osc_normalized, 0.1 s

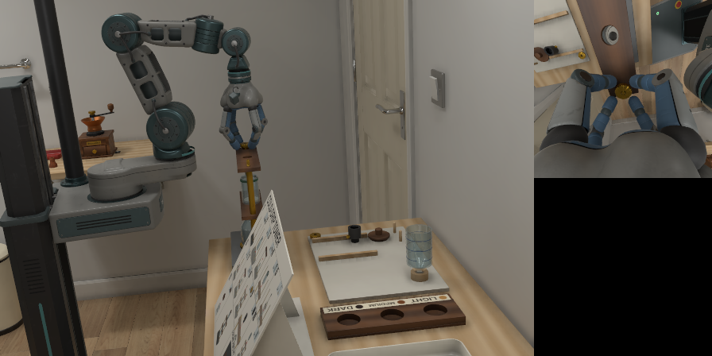R 412 -47 291, -1 1 -100, -43 90 1, 36, tips 0 -28 157, 28 0 157, 0 27 157, -28 0 158. Base. Camera 177 -1686 692, 16 94 -29, 98 -20 -8

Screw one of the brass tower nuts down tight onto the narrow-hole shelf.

[0.000, 0.000, 0.000, 0.000, 0.000, 0.000, 0.61, 0.000, 0.025, 0.006, -0.026, 0.000, 0.007, 0.000, -0.029, 0.010, 0.030, 0.000, 0.000, 0.000, 0.000, 0.000]
